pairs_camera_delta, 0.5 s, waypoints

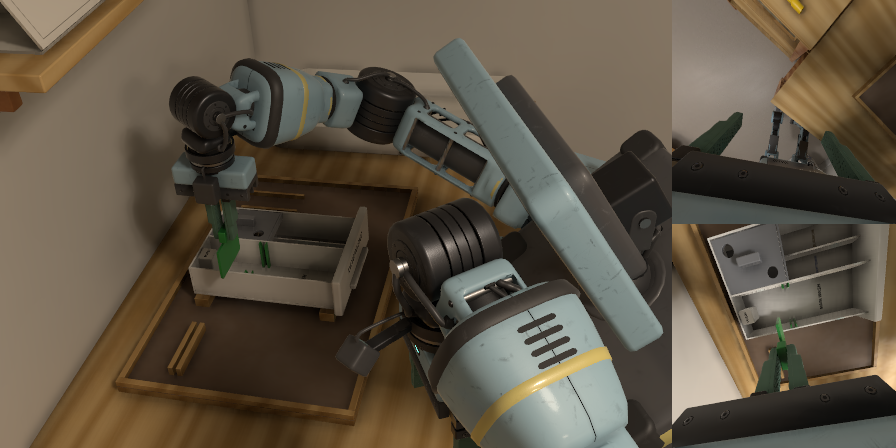R -167 9 1231, 7 80 60, 97 9 -23, 11. L 101 187 777, 7 80 60, -23 -57 79, 110. Base. Camera 903, -7 -80 -60

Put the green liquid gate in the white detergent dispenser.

R: position x=+34 y=-15 z=+41 rotation rx=+0.6 ry=-0.2 rz=-0.4 grip=-11 | L: position x=+0 y=+0 z=+0 | base forward=+0 left=+0 turn_left=+0.0
